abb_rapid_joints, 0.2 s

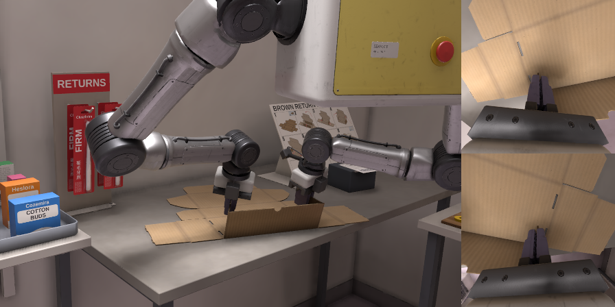R joints 16 25 -55 109 13 -88 31, 392 -97 66, 30 1 -95, 43 -89 13, 2. L joints 34 33 -78 111 23 -82 50, 390 111 66, 30 0 -96, -42 -90 -13, 2. Torso joints 469. Base. Camera -763 542 496, 91 -34 -23, -34 -94 4
T_ROB_R: MoveAbsJ [16.2,24.7,-55.0,109.5,12.9,-87.9,30.6], vmax, fine, tool0;
T_ROB_R: g_MoveTo 2.2;
T_ROB_L: MoveAbsJ [34.0,33.5,-78.2,110.6,23.2,-81.7,49.7], vmax, fine, tool0;
T_ROB_L: g_MoveTo 2.2;
Set_torso [469.3];
Set_base [0.0,0.0,0.0];

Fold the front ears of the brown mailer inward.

T_ROB_R: MoveAbsJ [21.8,25.5,-64.7,108.7,14.9,-87.6,13.8], vmax, fine, tool0;
T_ROB_R: g_MoveTo 0.3;
T_ROB_L: MoveAbsJ [39.4,31.2,-87.2,110.0,23.7,-80.8,32.2], vmax, fine, tool0;
T_ROB_L: g_MoveTo 0.1;
